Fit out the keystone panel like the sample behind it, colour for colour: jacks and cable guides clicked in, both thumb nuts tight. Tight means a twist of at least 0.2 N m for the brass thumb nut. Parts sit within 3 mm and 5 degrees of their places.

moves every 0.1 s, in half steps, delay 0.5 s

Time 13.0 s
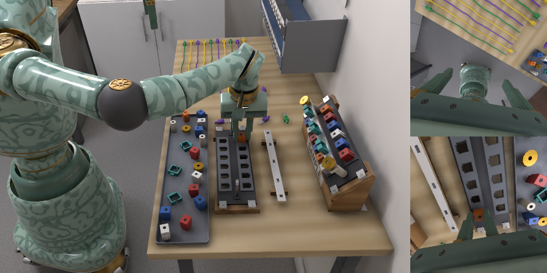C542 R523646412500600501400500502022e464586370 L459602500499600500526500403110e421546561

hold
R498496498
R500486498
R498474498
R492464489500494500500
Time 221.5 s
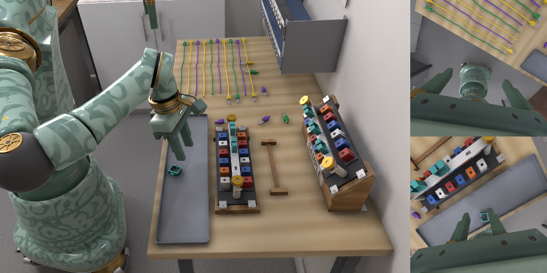C542 R486638389515599495463501407039e430588337 L459601500499600500526500403110e420546561

hold
R498502500
R498510500500498500500
R498518500
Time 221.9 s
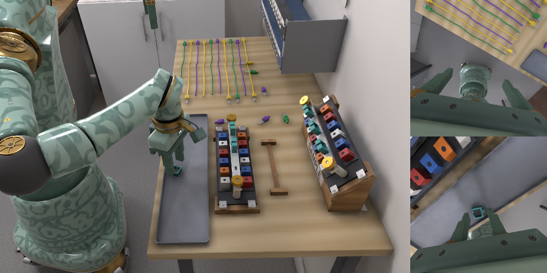C542 R480647388501600500457500410039e429589337 L459601500499600500526500403110e420546561

R498524500
R498522502
R500514500500500500500
hold
hold
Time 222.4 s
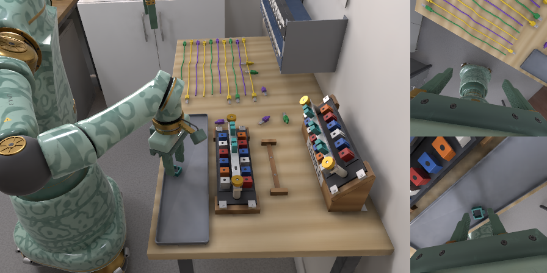C542 R480648388501600500458500409039e429589337 L459601500499600500526500403110e420546561

R498498500500500500461
hold
hold
R500500500
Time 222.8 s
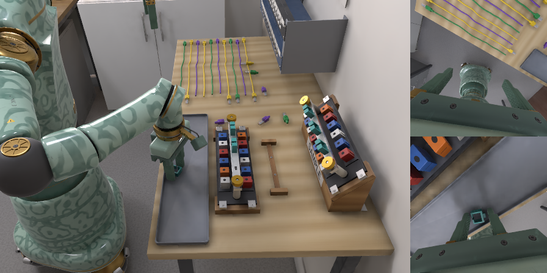C542 R480652388500600500458500409039e429590337 L459601500499600500526500403110e420546561

hold
hold
R500492500
R500484500500502500500
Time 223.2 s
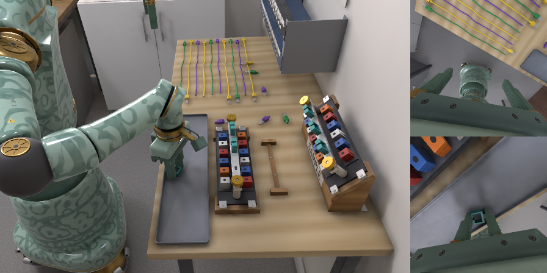C542 R480652388500600500458500409029e429590337 L459601500499600500526500403110e420546561

R500484500500516500500
R502488500500534500500
R506492499500558500500
R508496499500572500500
R506500499498556498500
R502500500498528498500
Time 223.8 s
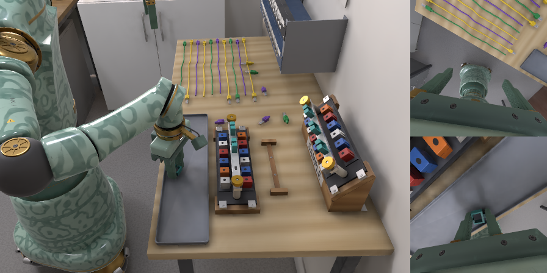C542 R480651388500600500457500410029e429590337 L459601500499600500526500403110e420546561

R500502500500510500500
R500504500
hold
R500502500
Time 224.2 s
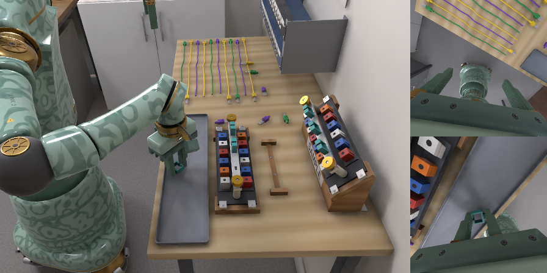C542 R482649388500600500426500432029e430590338 L459601500499600500526500403110e420546561

hold
hold
hold
R498500500
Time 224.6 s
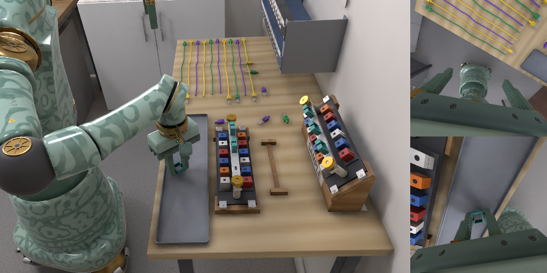C542 R482650388501600500418500443029e430590338 L459601500499600500526500403110e420546561

R498504500500502500500
R498508500
R500508500
R500508500
R498506500e498494498
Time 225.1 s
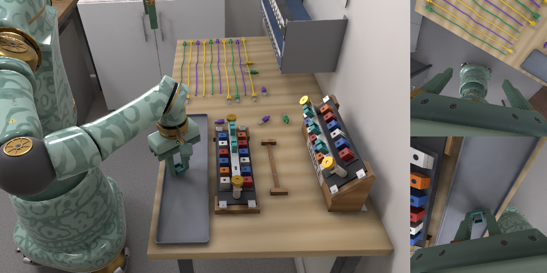C542 R482650388501600500418500443029e430590338 L459601500499600500526500403110e420546561

R498506500
R500498500
hold
hold
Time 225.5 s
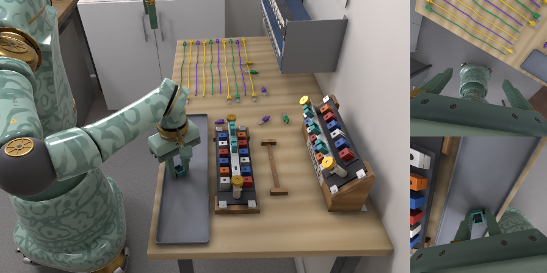C542 R482652388501600500418500443029e430591338 L459601500499600500526500403110e420546561

hold
hold
R498500500
R498500500500500500510
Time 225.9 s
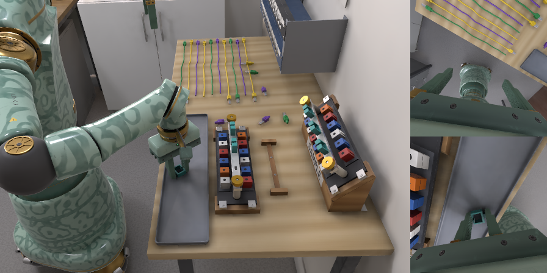C542 R482652388500600500418500443029e430590338 L459601500499600500526500403110e420546561

R498498500500500500509
hold
hold
hold
hold
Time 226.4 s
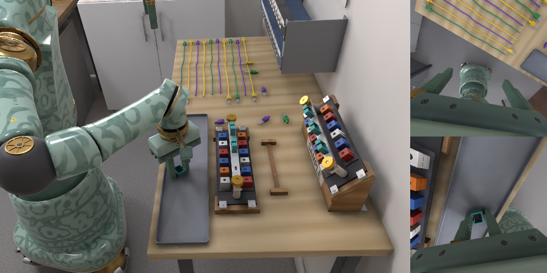C542 R482652388501600500418500443029e430590338 L459601500499600500526500403110e420546561

R500494502
R500484502
R498474500502490500500
R498470500506474503500
R500474502509450509500
R499486504510424514500
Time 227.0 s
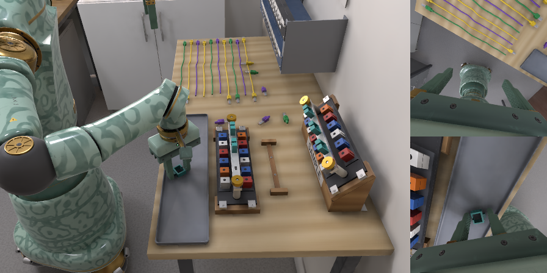C542 R482652388500600500418500443038e430590338 L459601500499600500526500403110e420546561

R499496504511406518500
R499500504509400522500
R499500504504398523500
R499498504501398522500
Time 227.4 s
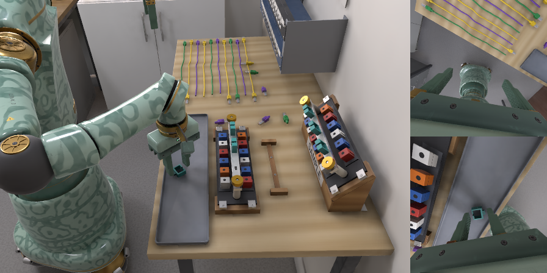C542 R482648388500600502423501436038e430589337 L459601500499600500526500403110e420546561

R499498504497404522500
R499500504493418517500
R500498502494442511500
R498498500497470506500
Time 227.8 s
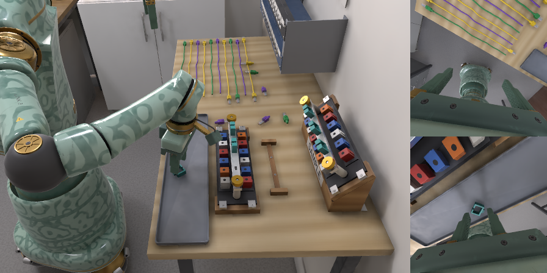C542 R482646389484599504477500403038e435591341 L459601500499600500526500403110e420546561

R498498500498490502500
hold
R500500500
hold
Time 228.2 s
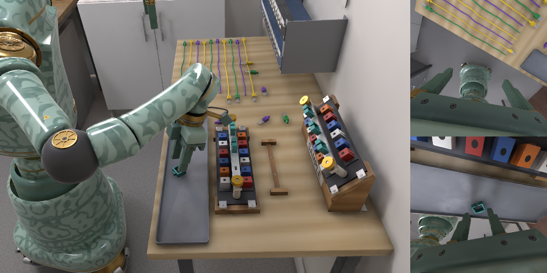C542 R482646390472595486545500411038e444595348 L459601500499600500526500403110e420546561

hold
R498504500
R498510498502502500500
R498518498
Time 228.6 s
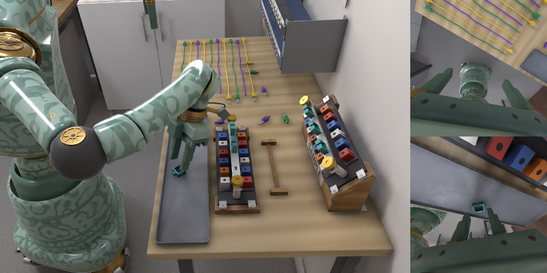C542 R482646390472594480557500418038e446595349 L459601500499600500526500403110e420546561

R498524500
R498522502
R500514500
R500506500
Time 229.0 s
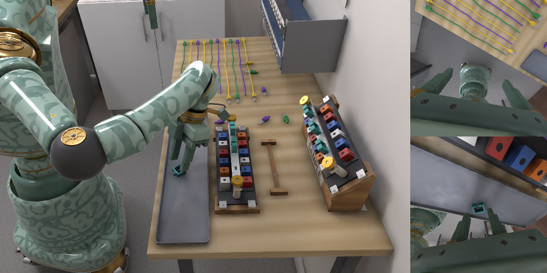C542 R482647390472594481557500418038e446596349 L459601500499600500526500403110e420546561

hold
hold
R498498500500500498463
hold
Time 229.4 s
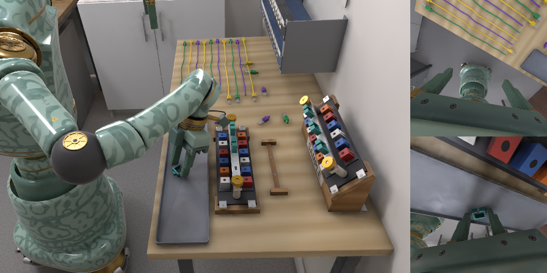C542 R482652390472594481556501417038e446598349 L459601500499600500526500403110e420546561

hold
hold
hold
hold
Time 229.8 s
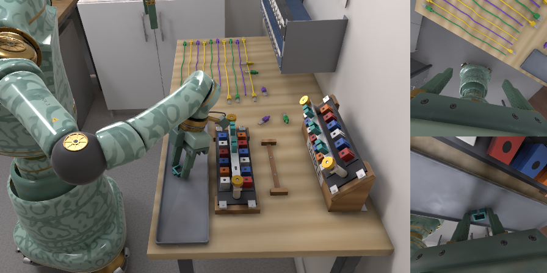C542 R482652390472594481556500417038e445599350 L459601500499600500526500403110e420546561

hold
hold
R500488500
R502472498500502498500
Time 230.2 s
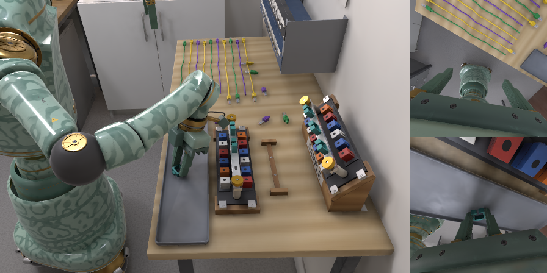C542 R482652389472594481556500417027e445599349 L459601500499600500526500403110e420546561

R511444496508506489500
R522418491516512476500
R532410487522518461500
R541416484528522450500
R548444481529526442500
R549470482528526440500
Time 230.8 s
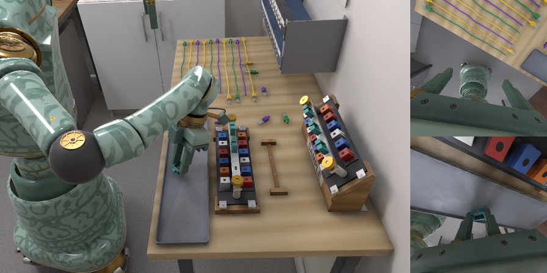C542 R483648389474595482556500417027e445597349 L459601500499600500526500403110e420546561

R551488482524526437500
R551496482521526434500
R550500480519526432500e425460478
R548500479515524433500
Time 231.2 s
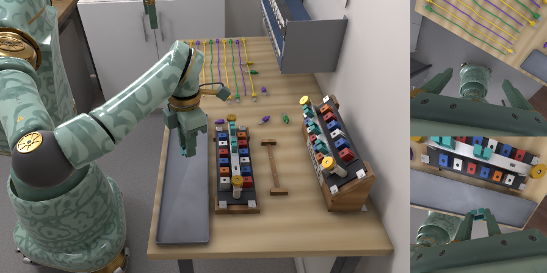C542 R490630386503600502543500410028e436590341 L459601500499600500526500403110e421546561

R545500483512522437500
R541502486509522443500
R536502488506520446500
R536502488504520448500
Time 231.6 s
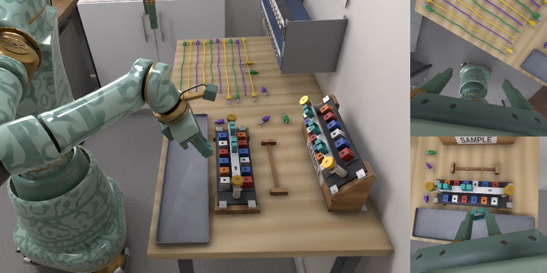C542 R501628382549586511524499403027e418581333 L459601500499600500526500403110e420546561

R528502492502514460500
R514502498501508478500
R502506498499504492500
R498514498
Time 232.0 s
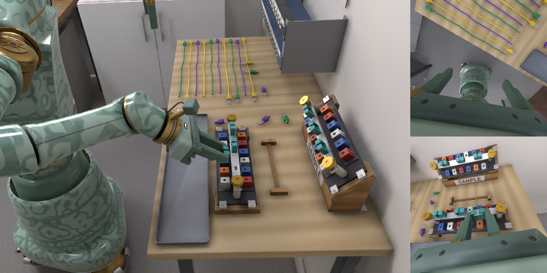C542 R511627378583555506507500400027e411578331 L459601500499600500526500403110e420546561

R498516500
R500512500
R500506500
hold
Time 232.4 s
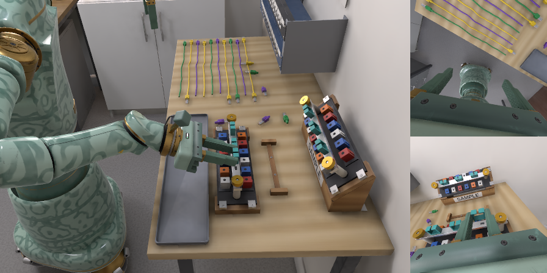C542 R516628377594534499498501400027e415583332 L459601500499600500526500403110e420546561

hold
hold
R500502500
R500506500
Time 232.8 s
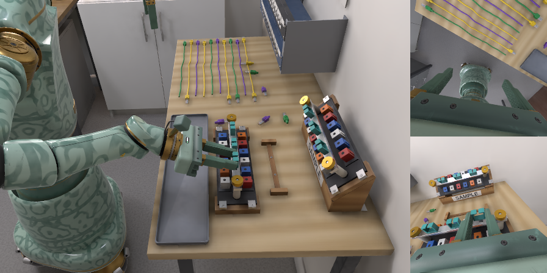C542 R516631376594534498498500400027e416584332 L459601500499600500526500403110e420546561

R500510500
R500508500
R500506500
R498508500
R498516500500498500500
R498522500
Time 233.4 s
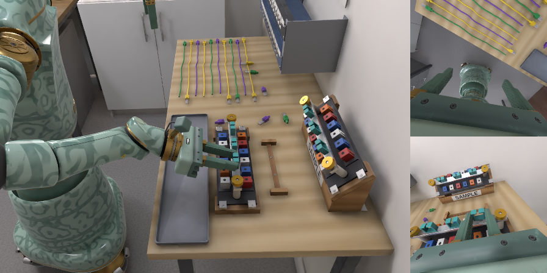C542 R516632376594534498498500400027e416584332 L459601500499600500526500403110e420546561

R498526500
R498530500
R500532500
R500528500
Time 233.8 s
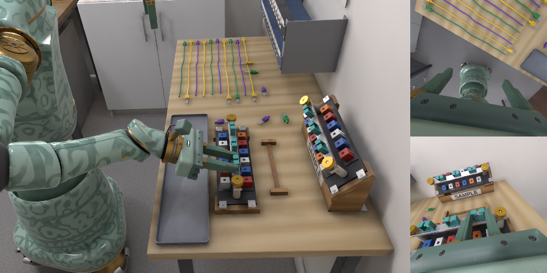C542 R516633376594533498498500400027e417585332 L459601500499600500526500403110e420546561

R500516500
R500502500501500508500
R500498500
R500494500
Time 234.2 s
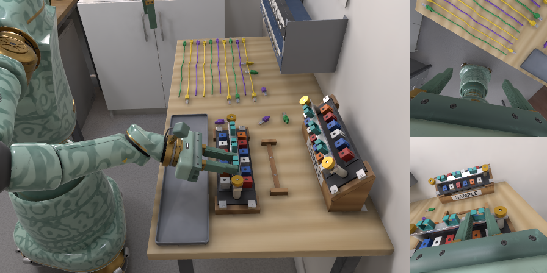C542 R516634376596530499499499400027e418585333 L459601500500600500526500403110e421546561

hold
hold
R498496500500500500510
R498498500500500500506
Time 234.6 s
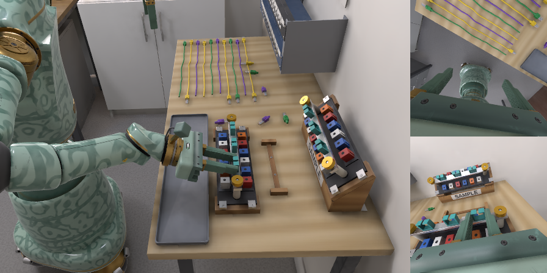C542 R516634376595532499499500400027e417585332 L459602500499600500526500403110e421546561

hold
R500500500
R500490502
R498474502
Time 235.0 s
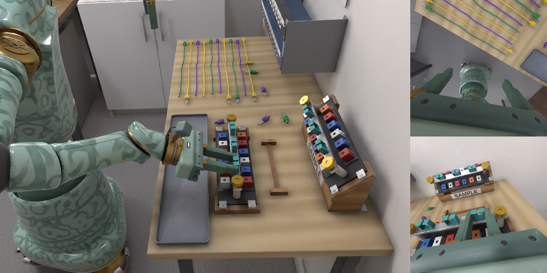C542 R517634376594533499499500400027e417585332 L459601500499600500526500403110e420546561

R494446499
R490420500
R472408500
R455404501500500500540e441468491
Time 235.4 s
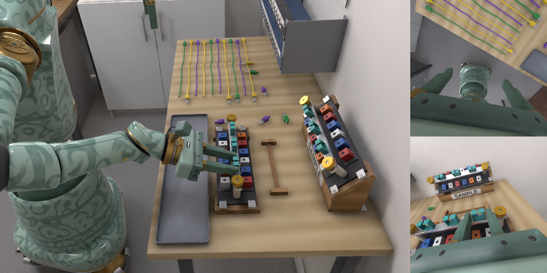C542 R517634376594533499499500400033e417584332 L459601500499600500526500403110e420546561

R443416501500500500540
R443436501500500498540
R460464500500500500514
R478486501
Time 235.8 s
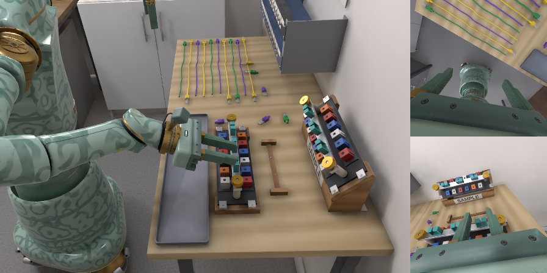C542 R515623376594534499499500400033e413581331 L459601500499600500526500403110e420546561

R490498500500500500500
hold
hold
hold
